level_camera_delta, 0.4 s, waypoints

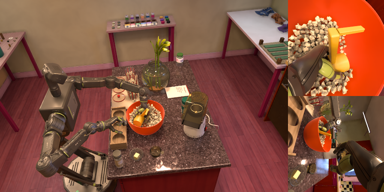R -216 1099 937, 71 70 -5, 32 -25 91, 42, tips 15 19 124, 24 75 125, 6 76 125, -10 40 66, -21 39 59. L -128 1286 1172, -66 62 -42, -74 -61 27, 67, tips 17 -6 125, 21 -88 126, 4 -89 125, -13 -90 121, -28 -85 109. Base. Camera 2267, -5 66 75, 100 7 0

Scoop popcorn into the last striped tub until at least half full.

R500500500500500500501t500499500i500500500r500500500l500500500 L511487527520514488485t500469496i500517500m500509499r501503500l500500500 B500500500
